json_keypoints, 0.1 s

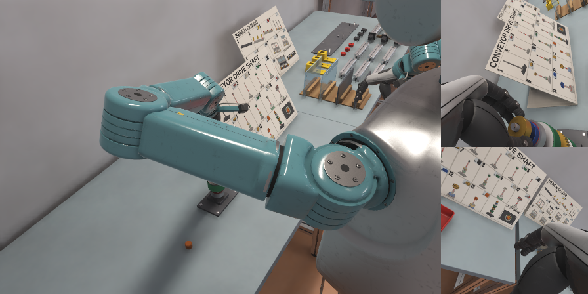R 404 -338 213, 0 0 -100, 100 0 0, 96, tips 15 -12 123, 21 106 124, 4 106 125. L 529 160 245, 0 1 -100, -90 44 1, 26, tips 15 -26 124, 24 -66 125, 6 -68 125. Base. Camera -194 554 844, 69 -39 -61, -54 -84 -6
{"right": {"points": [403.9, -338.0, 333.1, 345.8, -338.0, 213.1, 461.8, -338.0, 213.0], "thumb": [15.0, -12.0, 123.1], "index": [21.2, 105.6, 124.3], "middle": [4.1, 106.3, 125.3]}, "left": {"points": [529.4, 159.8, 364.8, 508.3, 170.5, 245.0, 549.5, 150.5, 244.7], "thumb": [15.0, -26.3, 124.1], "index": [24.2, -66.2, 125.1], "middle": [6.3, -67.9, 125.1]}, "base": [0.0, 0.0, 0.000]}

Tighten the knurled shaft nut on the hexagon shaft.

{"right": {"points": [404.0, -338.3, 332.6, 345.9, -338.3, 212.6, 461.9, -338.3, 212.6]}, "left": {"points": [530.8, 161.4, 364.8, 519.7, 171.5, 244.8, 541.9, 150.9, 244.9], "thumb": [17.1, -53.4, 115.0], "index": [21.9, -53.4, 121.9], "middle": [5.5, -54.0, 120.1]}, "base": [-0.1, 0.0, 0.000]}
